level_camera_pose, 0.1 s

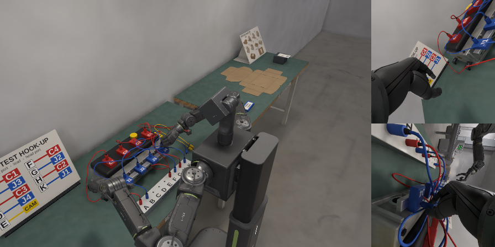R -125 1001 1211, -81 58 10, -12 0 -99, 5, tips 13 27 105, 13 52 105, 6 37 62, -8 34 55, -18 33 50. L -346 902 770, -31 95 8, 58 25 -78, 15, tips 12 -20 104, 13 -58 105, 5 -36 62, -8 -34 56, -18 -33 50. Base. Camera 1137, 0 58 82, 100 -1 0
R469750553419558510488500401005t500500500i500500500m500500500r500500500l500500500 L413726443469595508558525422015t500500500i500500500m500500500r500500500l500500500 B500500500

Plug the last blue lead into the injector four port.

R469750553419558510488500401001t500503499i501494499r500500499l500501499
